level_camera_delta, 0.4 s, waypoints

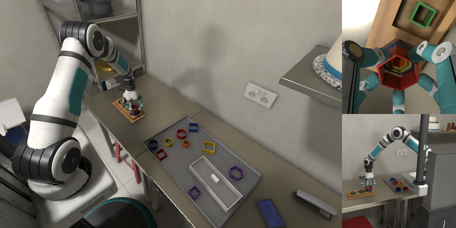R -225 725 817, 0 100 -1, 97 0 24, 53, tips 0 -33 146, 32 -10 146, 20 28 146, -21 28 146, -32 -11 146. Base. Camera 1595, 2 69 72, 100 -3 0

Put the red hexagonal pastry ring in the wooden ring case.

R500503500500500500485t500505499i494502498m495495498r504494498l507503498 B500500500
